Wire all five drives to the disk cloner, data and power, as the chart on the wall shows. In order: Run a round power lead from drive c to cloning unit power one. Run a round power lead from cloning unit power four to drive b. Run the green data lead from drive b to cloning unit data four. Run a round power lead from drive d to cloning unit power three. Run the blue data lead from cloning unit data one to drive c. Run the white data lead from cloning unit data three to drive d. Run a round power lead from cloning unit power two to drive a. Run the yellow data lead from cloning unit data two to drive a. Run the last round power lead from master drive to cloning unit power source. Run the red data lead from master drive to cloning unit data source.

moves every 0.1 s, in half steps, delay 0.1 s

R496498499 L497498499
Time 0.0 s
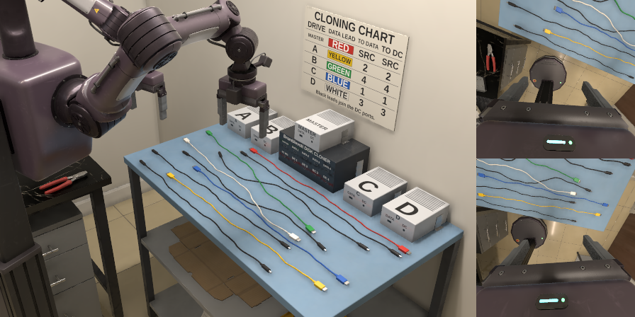C531 R500657547500600500581500441110e458578484 L431673604500600500581500442110e359566609

B502497497
B507489490
B513478480
L506502498 B518468471
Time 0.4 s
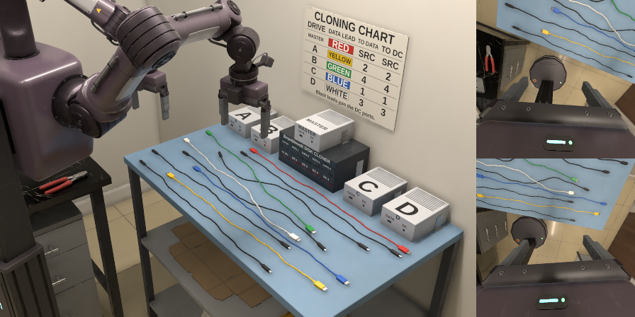C531 R502657544500600500580500440110e460578483 L435673602500600500580500440110e363566609

B523459464
B526453458
R502500495 B527450455
B527451456
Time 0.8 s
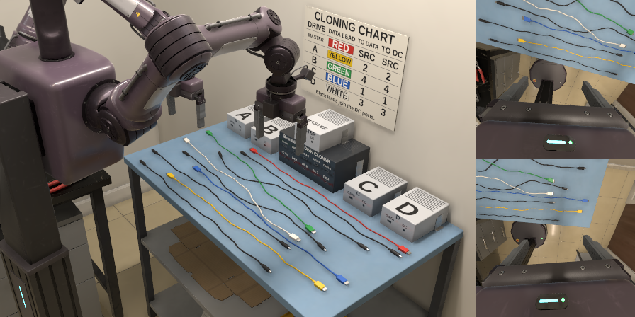C531 R525658525500600500572500431110e473578471 L465673590500600500572500431110e389566606

B526454458
B523458462
B519465469
B514475477
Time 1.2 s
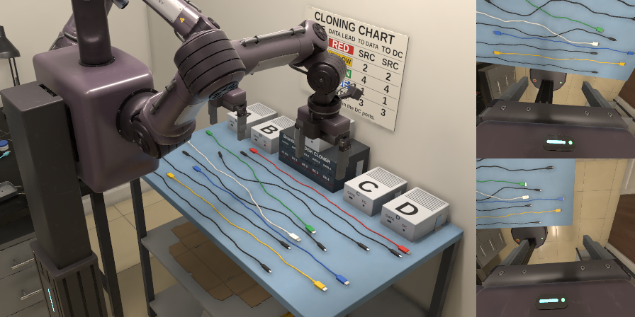C531 R544658501500600500563500423110e485578453 L492673574500600500563500423110e420566599

B509486486
hold
hold
hold
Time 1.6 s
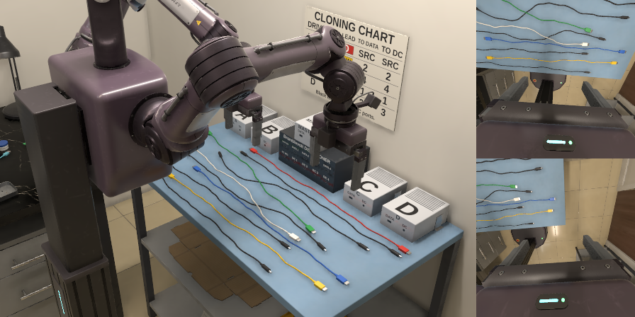C531 R549657494500600500561500420110e490578447 L500673569500600500561500421110e431565595

hold
hold
hold
hold
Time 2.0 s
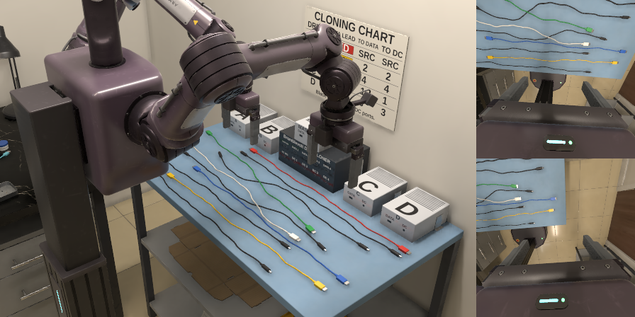C531 R548657495500600500561500420110e490578447 L499673569500600500561500421110e431566595

hold
hold
R494498502
L499500496
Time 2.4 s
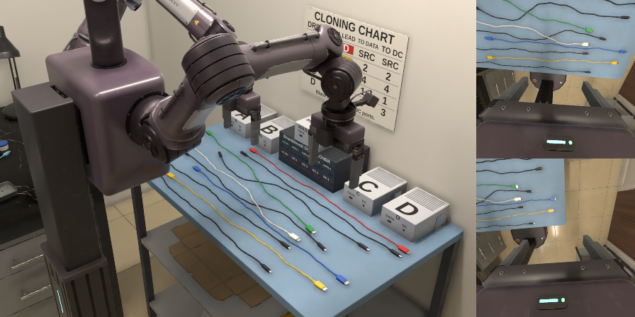C531 R548657495500600500561500420110e490578447 L499673569500600500561500421110e431566595

R499500498 L500502487498498501500
L497504480494496500500
L494502472491496499500
L494502466489494498500e515514524
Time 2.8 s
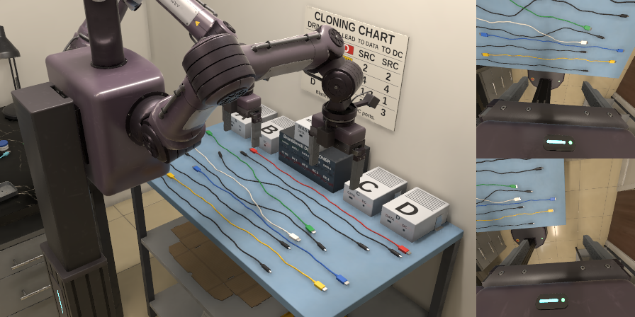C531 R549658494500600500561500420110e490578447 L499674566500600497562498422110e432566596

L494502458487492498500e520520531
L495500451485490499500e520522531
L497496444482488498500e520524533
L496492436480486498500e520528538
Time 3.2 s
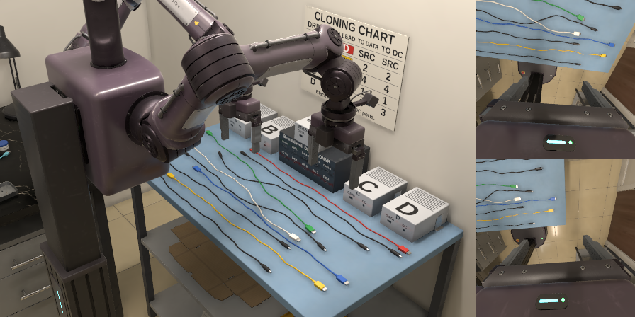C531 R549657495500600500561500420110e490578447 L499674556501599487567489427110e435570602

L494486434477484500500e521534541
L496478434473482501500e521540548
L496470434471478502500e522544550
L498460435469474502500e520550550
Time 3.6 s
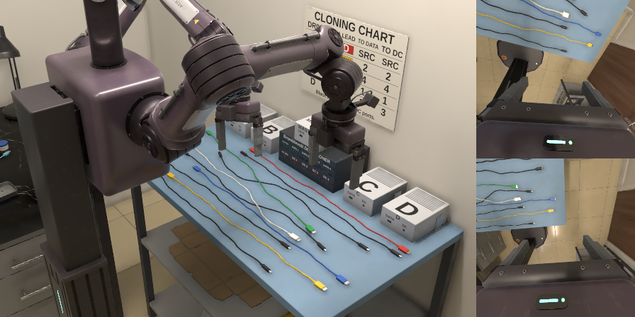C531 R549657495500600500561500420110e490578447 L498671541504595469576477439110e439577611

L502452440467472503500e519556553
L507444447465468504500e517562553
L510436456464464506500e515568554
L515430469461462510500e510574554
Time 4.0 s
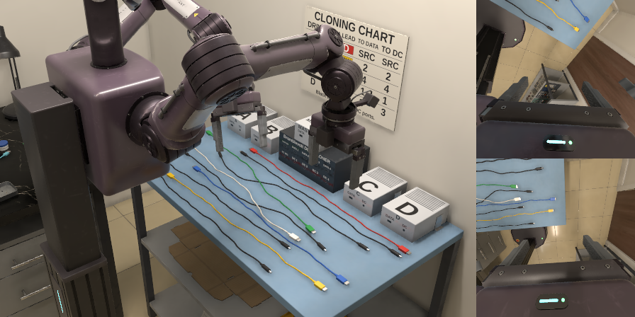C531 R549657495500600500561500420110e490578447 L500660528511585448588468466110e443588623

L519428483458460513500e507580550
L523430494457456517500e505586545
L529434503457454522500e504588537
L532440512456454526500e502590531
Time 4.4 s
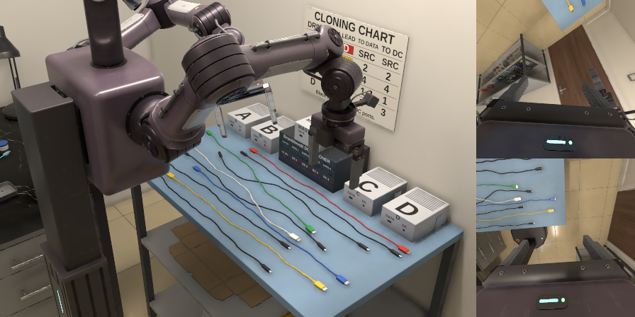C531 R549658495500600500561500420110e490578447 L505644525522567429596474506110e444605634

L534448520454452531500e500596525
L536458523451452536500e500600519
L537468532449452541500e497602510
L539476539446450545500e492604503
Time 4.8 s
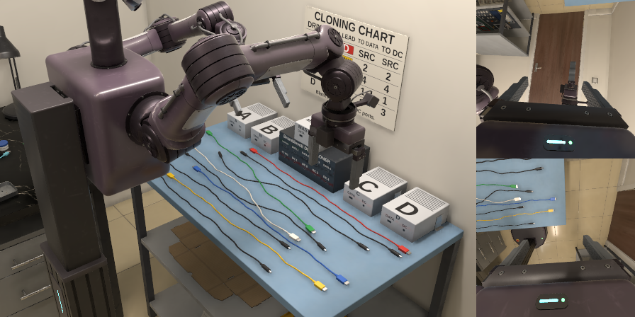C531 R549657495500600500561500420110e490578447 L514634530536547419589509545110e444626639

L543482549445450547500e485602499
L547486560443450548500e482598491
L548494576440448551500e474598488
L549502591436446552500e469596483
